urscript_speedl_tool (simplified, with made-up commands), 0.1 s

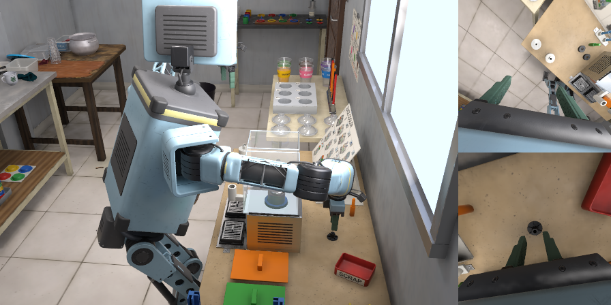R 345 1043 1286, 0 100 0, -12 0 -99, 34. L -28 708 1859, 0 100 0, 35 0 -94, 92. Base. Camera 1109, -2 50 87, 100 3 0

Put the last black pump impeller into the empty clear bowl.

right: speedl(in_tool([-0.004, 0.003, 0.111, 0.00, 0.00, 0.00]), a=5)
right: rq_move(177)
left: speedl(in_tool([0.000, 0.000, 0.000, 0.00, 0.00, 0.00]), a=5)
left: rq_move(42)
set_base([0.000, 0.000, 0.00])
